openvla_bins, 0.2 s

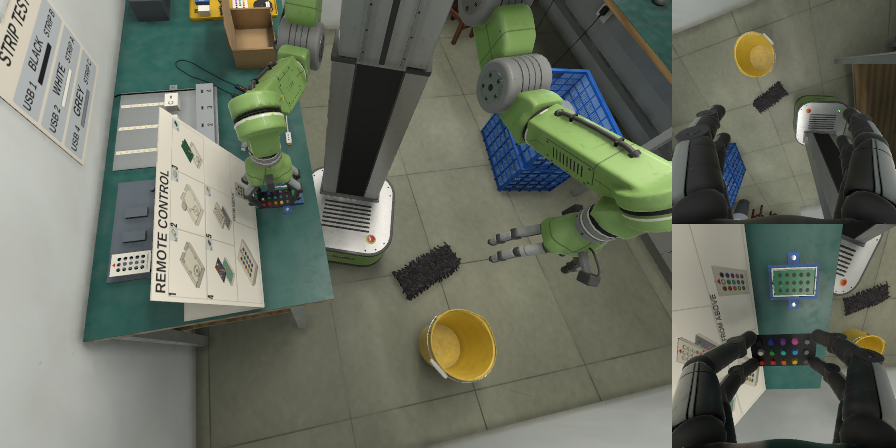R -144 -70 723, -8 40 91, 98 -13 14, 60, tips 18 -38 147, 18 38 147, -18 39 146, -18 -40 147. L 397 64 626, -8 39 92, -99 -15 -2, 126, tips 18 74 147, 18 -74 147, -18 -74 147, -18 74 147. Base. Camera 1584, 8 -40 -92

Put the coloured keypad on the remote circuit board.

132 112 153 128 128 128 92 128 128 128 128 128 128 128 128 128 128 128 128 128 128 128 128 128 128 255 128 128 128 128 128 128 128 128 128 128 128 128 128 128 128
